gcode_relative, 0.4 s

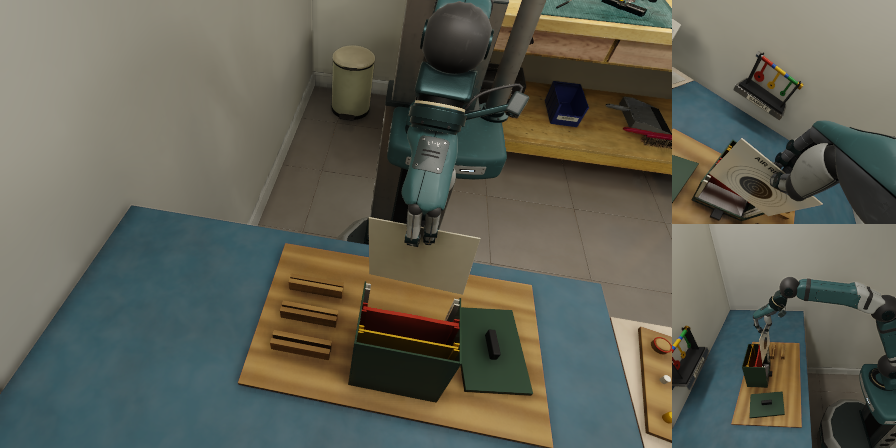R 660 -51 326, 0 7 -100, 98 -21 -2, 0, tips 15 39 123, 23 51 125, 6 53 124. Base. Camera 1033 -119 757, -64 -9 -76, -17 99 3

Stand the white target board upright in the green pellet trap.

G91 G1 X4.6 Y5.0 Z-1.5 A-3.1 B-0.8 C4.4 S0.0
